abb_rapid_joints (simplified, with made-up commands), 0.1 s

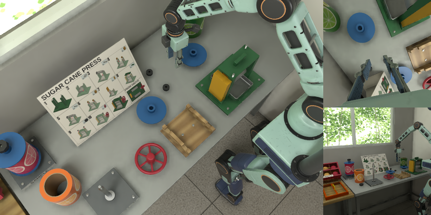R joints -10 41 9 90 -8 50 -60, 552 153 927, -1 0 -100, -99 13 1, 47. Torso joints 387. Base. Camera 42 625 1982, 32 -25 -91, -63 -78 -1
MoveAbsJ [-9.9,41.4,9.3,90.0,-7.9,50.1,-60.3], v10, fine, tool0;
g_MoveTo 46.9;
Set_torso [386.8];
Set_base [0.0,0.0,0.0];

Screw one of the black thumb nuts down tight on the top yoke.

MoveAbsJ [-12.9,48.9,8.6,80.1,-8.2,52.0,-57.1], v400, fine, tool0;
Set_base [0.0,0.1,0.0];
